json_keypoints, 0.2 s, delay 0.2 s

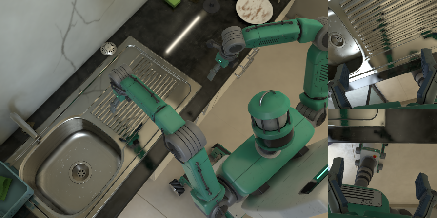R 391 -90 1119, 0 0 -100, 0 -100 0, 116. L 551 289 1055, 0 0 -100, 0 -100 0, 116. Base. Camera 56 567 2353, 26 -27 -93, -64 -76 4
{"right": {"points": [391.2, -89.5, 1238.7, 391.1, -21.5, 1118.7, 391.1, -157.5, 1118.7]}, "left": {"points": [551.2, 288.8, 1174.6, 550.8, 220.8, 1054.7, 550.8, 356.8, 1054.6]}, "base": [0.0, 0.0, 0.000]}

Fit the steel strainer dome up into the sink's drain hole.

{"right": {"points": [391.0, -89.3, 1239.0, 391.0, -21.3, 1119.0, 391.0, -157.3, 1119.1]}, "left": {"points": [550.9, 289.2, 1174.4, 550.8, 221.2, 1054.4, 550.8, 357.2, 1054.4]}, "base": [-7.0, -7.7, -0.243]}
